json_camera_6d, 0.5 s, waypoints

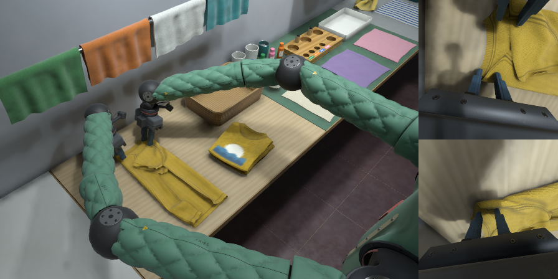R -242 3 1398, -15 84 52, 72 46 -52, 28. L -336 55 1345, 16 63 76, 71 47 -53, 27. Base. Camera 1027, 2 -70 -71
{"right": {"position": [-0.242, 0.003, 1.398], "rotation": [0.675, -0.299, 0.675, 0.722, 0.456, -0.520], "gripper": 0.028}, "left": {"position": [-0.336, 0.055, 1.345], "rotation": [0.692, -0.619, 0.373, 0.705, 0.466, -0.534], "gripper": 0.027}, "base": [0.000, 0.000, 0.000]}

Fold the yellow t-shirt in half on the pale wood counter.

{"right": {"position": [-0.243, 0.005, 1.399], "rotation": [0.675, -0.299, 0.675, 0.722, 0.457, -0.520], "gripper": 0.028}, "left": {"position": [-0.336, 0.056, 1.348], "rotation": [0.692, -0.618, 0.373, 0.705, 0.467, -0.534], "gripper": 0.027}, "base": [0.000, 0.000, 0.000]}
